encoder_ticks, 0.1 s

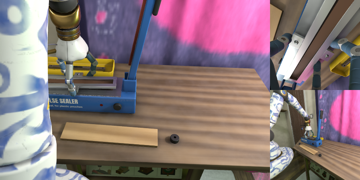R joints -1 22 16 107 -8 51 12, 485 101 88, 1 -1 -100, 99 16 1, 75, tips 0 -57 146, 33 24 146, -31 24 145. Torso joints 448. Base. Camera -34 -162 527, 75 12 -65, 18 -98 3
2039,2303,2226,3263,1952,2630,2180,75,0,-57,146,33,24,146,-31,24,145,448,0,0,2048

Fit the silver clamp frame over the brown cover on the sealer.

2041,2299,2228,3260,1957,2637,2176,61,0,-38,145,26,11,144,-25,12,144,448,0,0,2048
